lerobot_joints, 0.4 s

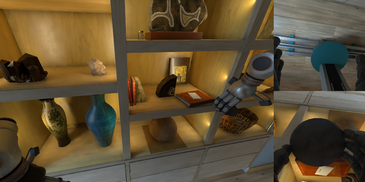R joints 19 111 -11 98 -73 77 89, 455 -566 994, 31 -5 -95, -8 99 -7, 94, tips 0 -59 145, 23 48 146, 0 53 146, -23 48 146. L joints 103 57 -101 129 -85 80 -19, 384 213 837, 5 -9 -99, 1 -100 9, 126, tips 0 76 145, 23 -74 147, 0 -74 147, -23 -74 147. Torso joints 528. Base. Camera 138 -25 1290, 87 -24 -43, -27 -96 0
{"right_j1.pos": 18.5, "right_j2.pos": 111.4, "right_j3.pos": -11.2, "right_j4.pos": 98.1, "right_j5.pos": -72.5, "right_j6.pos": 77.4, "right_j7.pos": 88.6, "right_grip.pos": 75, "right_thumb_x.pos": 0.0, "right_thumb_y.pos": -59.0, "right_thumb_z.pos": 144.7, "right_index_x.pos": 23.0, "right_index_y.pos": 47.8, "right_index_z.pos": 146.4, "right_middle_x.pos": 0.0, "right_middle_y.pos": 53.1, "right_middle_z.pos": 146.4, "right_ring_x.pos": -23.0, "right_ring_y.pos": 48.0, "right_ring_z.pos": 146.4, "left_j1.pos": 103.0, "left_j2.pos": 57.0, "left_j3.pos": -101.0, "left_j4.pos": 128.5, "left_j5.pos": -85.4, "left_j6.pos": 79.6, "left_j7.pos": -18.6, "left_grip.pos": 100, "left_thumb_x.pos": 0.0, "left_thumb_y.pos": 75.7, "left_thumb_z.pos": 144.9, "left_index_x.pos": 23.0, "left_index_y.pos": -74.1, "left_index_z.pos": 146.5, "left_middle_x.pos": 0.0, "left_middle_y.pos": -74.1, "left_middle_z.pos": 146.5, "left_ring_x.pos": -23.0, "left_ring_y.pos": -74.1, "left_ring_z.pos": 146.5, "t1.pos": 528.3, "forward.pos": 0.0, "left.pos": 0.0, "turn_left.pos": 0.0}

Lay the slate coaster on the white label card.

{"right_j1.pos": 9.3, "right_j2.pos": 109.7, "right_j3.pos": -2.8, "right_j4.pos": 95.3, "right_j5.pos": -72.7, "right_j6.pos": 69.9, "right_j7.pos": 91.5, "right_grip.pos": 63, "right_thumb_x.pos": 0.0, "right_thumb_y.pos": -44.6, "right_thumb_z.pos": 145.7, "right_index_x.pos": 23.0, "right_index_y.pos": 39.8, "right_index_z.pos": 146.4, "right_middle_x.pos": 0.0, "right_middle_y.pos": 45.9, "right_middle_z.pos": 146.7, "right_ring_x.pos": -23.0, "right_ring_y.pos": 40.8, "right_ring_z.pos": 146.4, "left_j1.pos": 103.1, "left_j2.pos": 57.0, "left_j3.pos": -100.9, "left_j4.pos": 128.6, "left_j5.pos": -85.4, "left_j6.pos": 79.6, "left_j7.pos": -18.5, "left_grip.pos": 100, "left_thumb_x.pos": 0.0, "left_thumb_y.pos": 75.8, "left_thumb_z.pos": 144.9, "left_index_x.pos": 23.0, "left_index_y.pos": -74.1, "left_index_z.pos": 146.5, "left_middle_x.pos": 0.0, "left_middle_y.pos": -74.1, "left_middle_z.pos": 146.5, "left_ring_x.pos": -23.0, "left_ring_y.pos": -74.1, "left_ring_z.pos": 146.5, "t1.pos": 528.3, "forward.pos": 0.0, "left.pos": -0.1, "turn_left.pos": 0.0}
